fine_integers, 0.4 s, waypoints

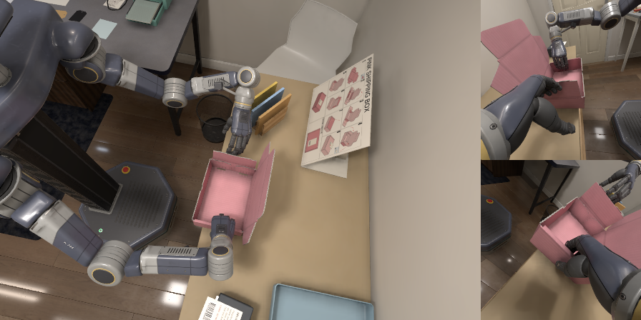R 570 -149 813, 0 0 -100, -17 98 0, 3, tips 16 50 122, 21 69 125, 4 67 123, -12 64 120, -27 68 109. L 535 155 910, -31 -27 -91, -38 91 -15, 83, tips 15 3 124, 21 -95 126, 4 -96 125, -13 -97 122, -28 -96 107. Base. Camera 612 -302 1753, -2 42 -91, 98 19 7
57020,-14944,81341,2728,-31266,17,302,1636,4972,12246,2130,6894,12471,444,6654,12306,-1207,6354,11987,-2749,6755,10945,53540,15542,91032,4960,-27173,3074,8314,1495,270,12444,2107,-9521,12568,418,-9566,12526,-1273,-9664,12161,-2760,-9550,10680,0,0,0

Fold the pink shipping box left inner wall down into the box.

57003,-14925,81366,2740,-31270,19,22,1573,7688,10640,2040,4613,11672,477,5850,11998,-1181,5991,11880,-2740,6716,10944,55483,13932,91018,2332,-29198,1667,8403,1502,266,12448,2107,-9722,12467,419,-9653,12525,-1270,-9682,12159,-2786,-9729,10648,-5,0,-1
